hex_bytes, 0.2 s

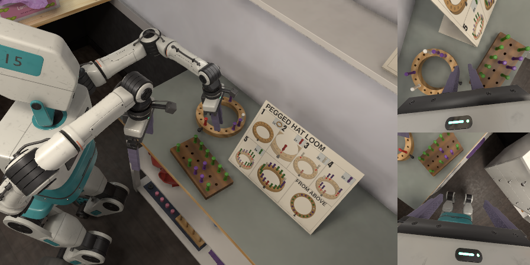R -105 862 599, 0 100 0, -19 0 -98, 128. L 158 1054 861, 23 97 -6, -30 1 -95, 27. Base. Camera 1178, 6 79 61, 100 -8 0

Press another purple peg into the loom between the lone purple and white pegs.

8008008008008008000007EBA7B8457C87B190FC94800800800
